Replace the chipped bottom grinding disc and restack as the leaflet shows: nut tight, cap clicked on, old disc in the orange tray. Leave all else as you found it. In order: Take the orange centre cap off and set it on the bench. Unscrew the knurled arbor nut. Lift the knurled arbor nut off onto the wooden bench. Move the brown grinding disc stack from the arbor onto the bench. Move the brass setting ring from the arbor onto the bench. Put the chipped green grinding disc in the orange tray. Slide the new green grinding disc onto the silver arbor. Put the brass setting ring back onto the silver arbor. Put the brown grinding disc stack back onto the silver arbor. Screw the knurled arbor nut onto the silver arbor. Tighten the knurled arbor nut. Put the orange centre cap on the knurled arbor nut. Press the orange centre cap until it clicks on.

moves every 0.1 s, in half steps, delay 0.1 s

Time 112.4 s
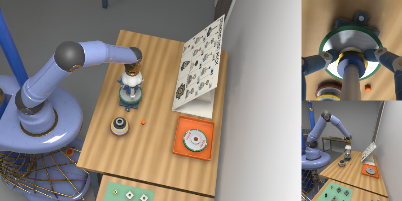C559 R504830461500600500592500460044t500470646i526514646m475515646e453719420

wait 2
Rt500507498i491495497m509495497
Rt500502499i497498499m503498499
Rt500499500i501500500m499500500
Rt500499500i501501500m499501500
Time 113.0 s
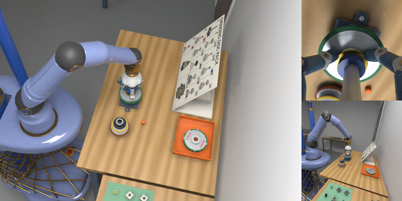C559 R504831461500600500592500460045t500469646i526515646m474515646e453719420

Rt500498500i502501500m499501500
Rt500498500i502501500m498501500
Rt500496500i503502500m497502500
Ri503502500m497502500
Ri503502500
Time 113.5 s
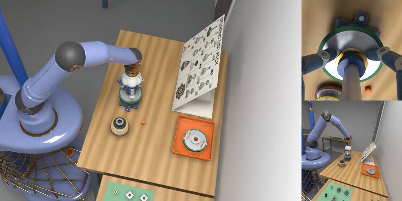C559 R504831461500600500592500460052t500465646i529517646m471517646e453719420

Rt500499500m498501500
Rt500499500
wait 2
R500478500500486500500t500497500i503502500m497501500
R500454500500470500500t500491500i508505500m492504500
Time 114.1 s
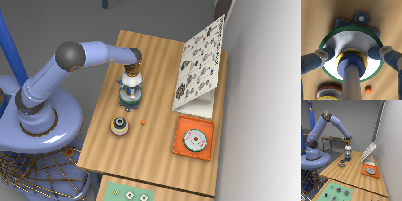C559 R504830461500600500592500461057t500463646i532518646m468518646e453719420

R500428500500462500500t500486500i512507500m488507500
R501410498500462500500t500483500i515509500m485509500
R499400494502462501500t500484500i515509500m485509500
R495402486500462503500
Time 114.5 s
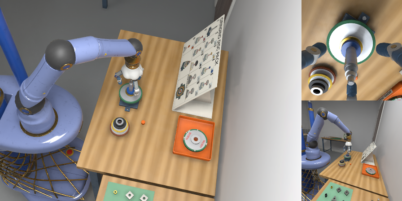C559 R504814461501600500599499487088t500447647i545526647m455526647e446715418

R488418462499462502500
R481440434499462502500i502501500
R474468414499462502500
R472490403499462502500
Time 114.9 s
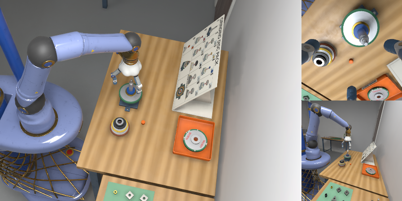C559 R501798451501600500599499516105t500439647i553531647m448530646e434710416

R470504402499462502500
R471516404499462502500
R474538414499462502500
R477560426499462502500
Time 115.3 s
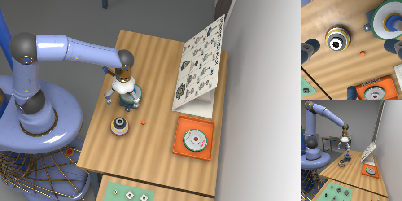C559 R495800431500600500590499543106t500439646i553531647m447530646e422707416

R485576449499462502500
R490580470500462500500e533510462
R497568488498462499500
R498548496498464499500
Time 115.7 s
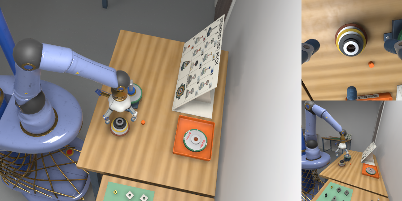C559 R492818421500600500572500569106t500439646i553531647m447530646e427708409

R499524502500478500500
hold
hold
hold
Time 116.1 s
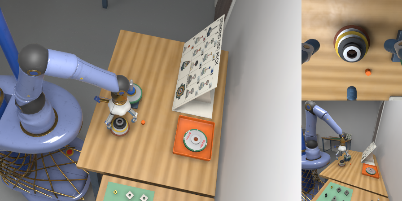C559 R492821421500600500565500576106t500439646i553531647m447530646e429709407

R502520501
R503544500
R504560498
R503564500
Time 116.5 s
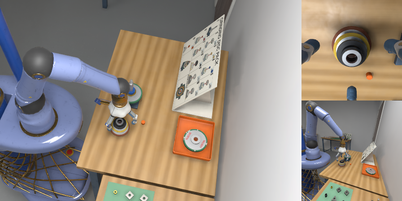C559 R493827421499600500565500576106t500439646i553531647m447530646e432711405

R502564501
R499558502
R497546500
R498530499
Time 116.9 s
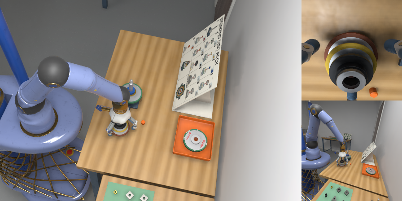C559 R493841421499600500565500576106t500439646i553531647m447530646e443716402

R500514500
R500504500
hold
hold
Rt500507500i495497500m505497500
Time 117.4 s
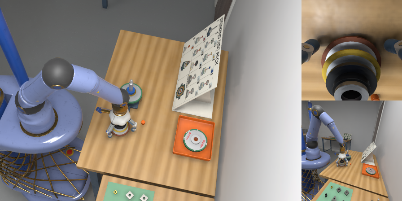C559 R493843421500600500565500576106t500439646i553531647m447530646e446717401

Rt500513500i491494500m510494500
Rt500512500i490494500m511494500
Ri490494500m510494500
Rt500492500i496498500m504497500
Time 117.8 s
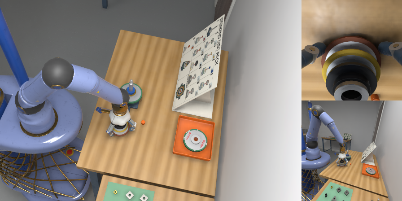C559 R493843421500600500565500576085t500450647i543525647m456525647e446717401

Rt500493500i499500500m501499500
Rt500501500i492495499m509495499
Rt500512499i483490497m517490497
Rt500517499i477487495m524487495
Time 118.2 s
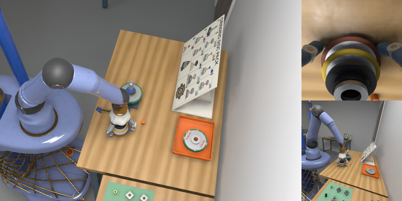C559 R493843421500600500565500576085t500446647i542524647m457524646e446717401

hold
R500494500
R500482500
R500478500t500514498
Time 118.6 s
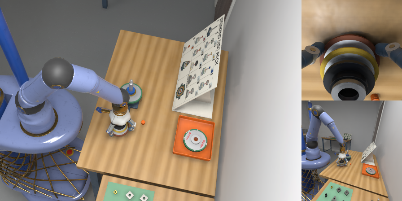C559 R493843421500600500565500576081t500448647i541522647m459523646e446717401

Rm521489495
R500492500
hold
hold
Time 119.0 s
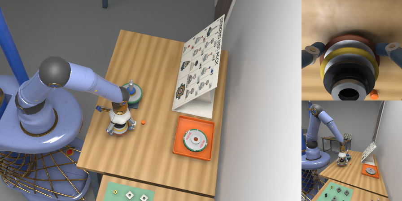C559 R493840421500600500565500576081t500448647i541522646m459523646e444716402

R501472498
R501444498
R498416499
R500398500
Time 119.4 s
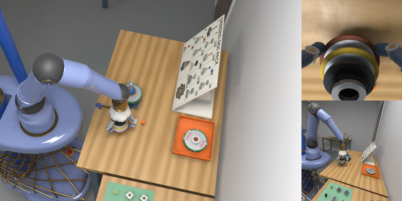C559 R493830421500600500565500576081t500448646i541522646m459523646e436712404

R502388501
R503388510
R509398531
R518414557
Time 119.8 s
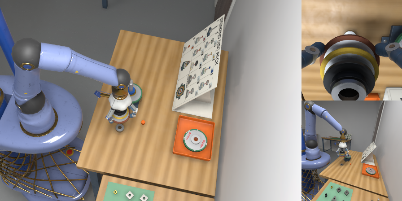C559 R493810422500600500565500576081t500448646i541522646m459523646e424708411

R524444582
R527470599
R529488606500500500500
R529496606e570522489
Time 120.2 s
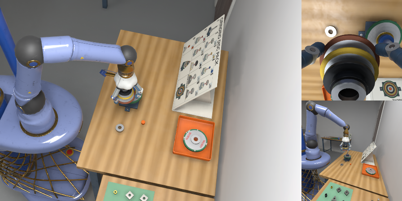C559 R498799441500600500565500576081t500448646i541522646m459523646e426708414

R526500593
R520504574
R512516548
R505524524
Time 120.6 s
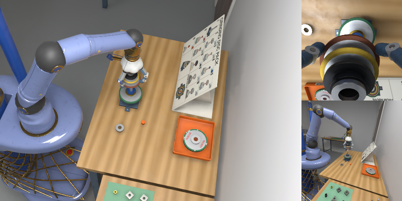C559 R503800459500600500565501576081t500448646i541522647m459523646e440712413

R501516508
hold
R498498499
hold
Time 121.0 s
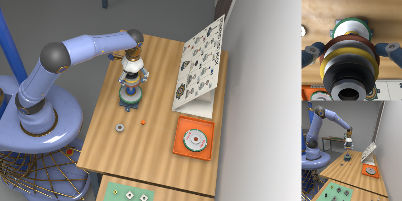C559 R504804461500600500565500576081t500448646i541522646m459523646e443714414

Ri478490495
hold
R502500501
R503508502
R502518504
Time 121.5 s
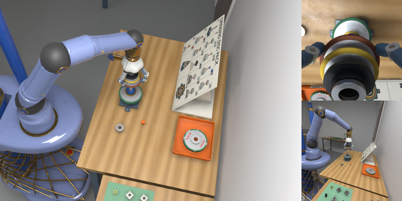C559 R504804461500600500565500576081t500448646i541523646m459523646e443714414

R500526503
R500528500
R500526500
R498520499500480500500
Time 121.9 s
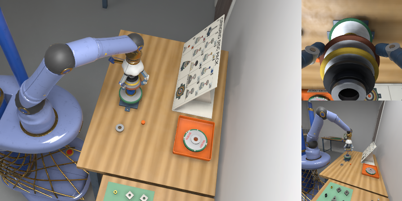C559 R504810462500600500565500576081t500448646i541523646m459523646e446716414

R497510500500446500500
R497502500500422500500
R497500500500414500500
R498500499500416500500e517514473
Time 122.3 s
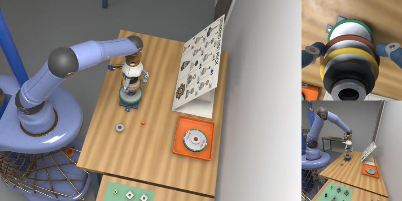C559 R504813462500600500528500596081t500448646i541523646m458523646e449717412

R498502499500416500500
R498502499500416500500
R498502499500416500500
R498510499500434500500
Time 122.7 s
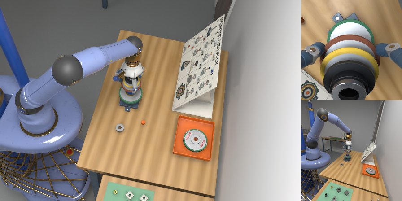C559 R504814462500600500466500594081t500448646i541523646m459523646e452720407

R500528500500466500500
R500540500
R500540500
R500534500
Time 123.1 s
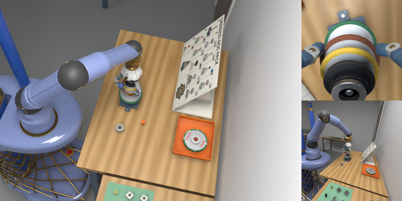C559 R503821461500600500446500584081t500448646i541523646m459523646e456724404

R500526500m522490495
R500516500
hold
hold
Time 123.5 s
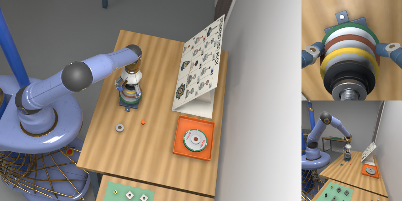C559 R504826461500600500446500584081t500448646i541523646m459523646e459726405

hold
R500500500t500510499i483492497m516492497
Rt500503500i494497500m506497500
Rt500499500i501500500m499500500
Rt500499500i501501500m499501500
Rt500498500i501501500m499501500
Rt500498500i501501500m498501500
Rt500495500i506504500m494504500
Rt500495500i508505500m493504500
Rt500497500i506504500
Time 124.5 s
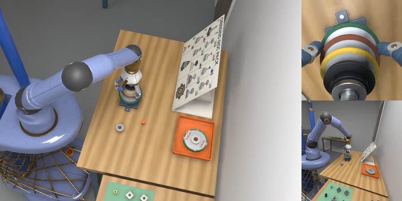C559 R504826462500600500446500584089t500444646i544525647m455525647e459726405

Rm497502500
Rt500501500
Ri500501500
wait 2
R500476500500488500500t500503500i498499500m502499500
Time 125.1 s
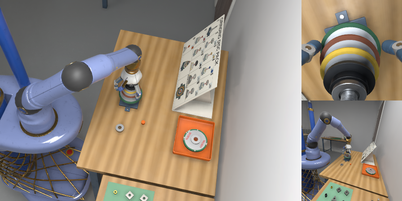C559 R504826461500600500446500584100t500442646i550529647m450529647e459726405

R500448500500478500500t500509500i493496500m507496500
R498420496500476500500t500512500i490494500m510494500e473484483
R498406489500476500500i490494500m510494500
R492406470500474500500t500507500i490494500m510494500
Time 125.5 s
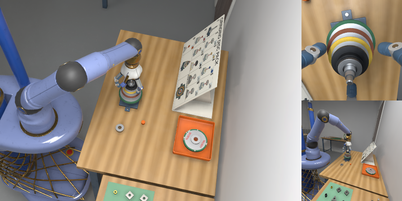C559 R503811460501600500433500574079t500453646i541524647m458524647e453722402

R486416448499474502500t500509500i490494500m510494500
R480442421500474503500t500511500i491495500m510495500
R476472404500474503500t500509498i489494497m511494497
R473494394499474502500t500501500i498499500m501499500e441496435
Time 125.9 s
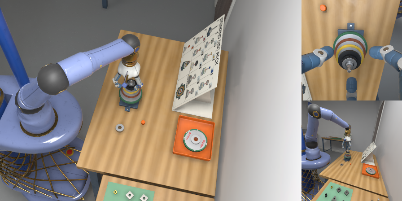C559 R500799448500600501421500561058t500463647i532518647m468518647e443718396

R473510398499476502500t500501500i499499500m501499500
R475536405499476502500t500512497i485492495m514492495
R477560419499474502500t500501500i500500501m500500501
R484582444499474502500t500504500i495497499m505497499
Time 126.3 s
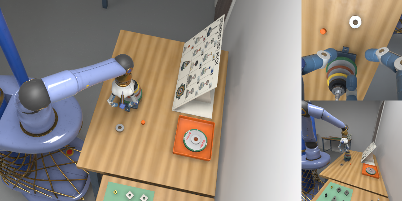C559 R494805425500600500410500543037t500471644i521513644m478512644e431720379

R490596466500476500500t500495502i508504503m493505503
R495600486500476500500i505503501m495503501
R498594496500474500500
R499574502498474499500
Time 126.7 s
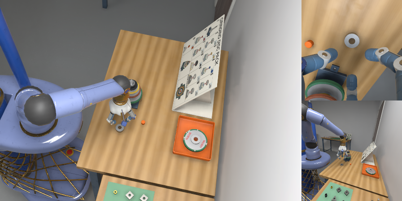C559 R493824421499600501404499528049t500467646i528516647m472516646e436725374

R499552502500476497500
R497526500500486497500
hold
R500500500500500500500
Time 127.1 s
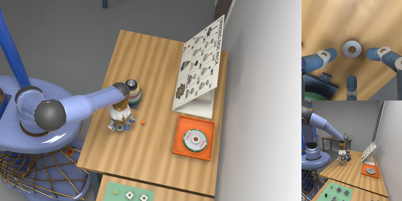C559 R493833421500600500401500515052t500466646i529517647m471517646e442730372

hold
hold
R500516497
R501532496
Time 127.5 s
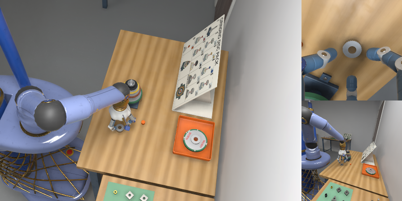C559 R493834421500600500401500515052t500466646i529517647m471517646e442730372

R502540494
R500538497
R498530499
R500522500
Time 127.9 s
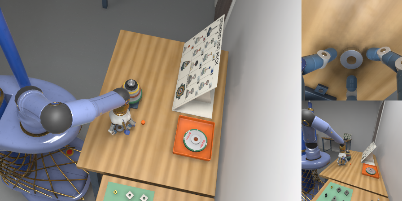C559 R493842420500600500401500515052t500466646i529517647m470517646e446733371

R500512500
hold
R500500500
hold
Rt500502500i498498500m502499500
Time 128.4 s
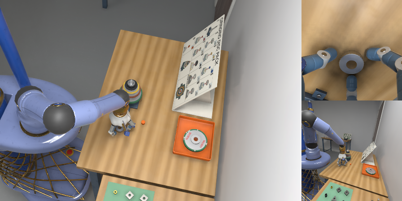C559 R493845420500600500401500515052t500466646i529517647m470517646e448734371

Rt500505500i496497500m504498500
hold
Rt500504500i496498500m504498500
Rt500504500i496498500m504498500
Rt500504500i496498500m504498500
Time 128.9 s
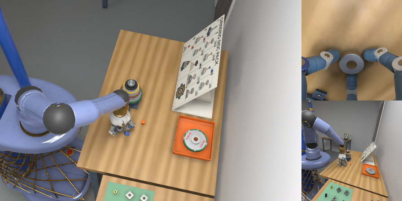C559 R493844420500600500401500515043t500471646i525514647m474515646e448734371

Rt500504500i496498500m504498500
Rt500504500i496498500m504498500
Rt500499500i495498500m499500500
Rt500512495i484491492m516491493
Rt500525487i470482479m531482480
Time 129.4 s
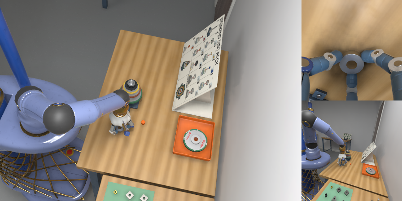C559 R493844420500600500401500515035t500475647i521512647m477513647e448734371

Rt500528485i468481476m534481476
R500496500t500524488i472484481m530483481
R500482500
R500464500500498500500e479490495
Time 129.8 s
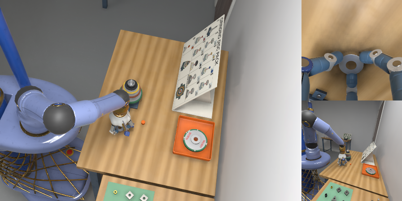C559 R493844420500600500401500515030t500477646i519510646m479512646e448734371

R500438500500486500500e467486491
R501416498500472500500t500526486i470484479m530482479
R501402498500466500500t500529484i466482475m534480475
R500396500499466502500t500531481i464480471m537478471
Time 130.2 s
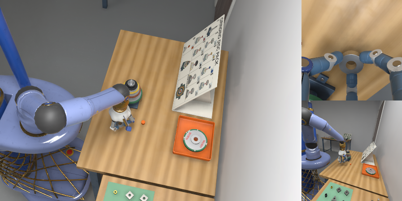C559 R493832420501600500400500505030t500477646i519510646m479512646e441731370

R502392504499464502500t500532480i462479469m538477469
R505394514500464500500
R511406535502464501500
R517420562500464503500
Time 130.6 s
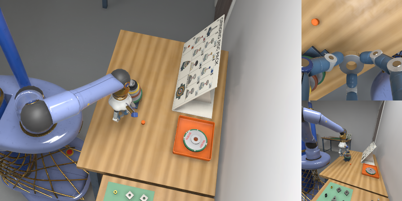C559 R493809421501600500402501479030t500478645i519511646m479512646e433727369

R524450586499466502500
R527474602500466500500
R528492604500464500500
R527498606500464500500
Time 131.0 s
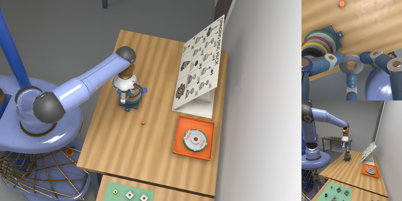C559 R498797438500600500411500455030t500478645i519511646m479512646e444727378

R525502595501466498500
R519504576501466498500
R512514548501464498500
R506524526503468500500
